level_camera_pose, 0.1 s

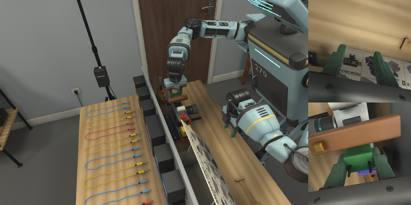R 51 733 830, -1 100 -1, -97 -1 -24, 43. L 289 766 595, 0 100 0, 25 0 -97, 49. Base. Camera 937, -6 68 73, 100 9 0
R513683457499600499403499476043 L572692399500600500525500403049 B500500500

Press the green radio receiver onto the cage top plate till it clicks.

R513687457500600499403500476033
